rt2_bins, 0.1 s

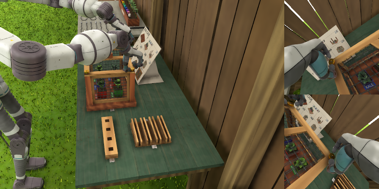R 792 -182 250, 0 1 -100, 89 45 0, 17, tips 24 32 133, 25 84 135, 9 55 93. L 790 176 250, 0 0 -100, -100 6 0, 17, tips 24 -32 133, 25 -84 135, 9 -54 92. Base. Camera 576 -1374 939, 18 80 -58, 98 -20 3

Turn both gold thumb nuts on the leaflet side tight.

0 128 128 127 128 128 128 227 128 128 128 128 125 128 128 128 128 128 128 128 128 128 128 227 128 128 128 128 130 128 128 128 128 128 128 128
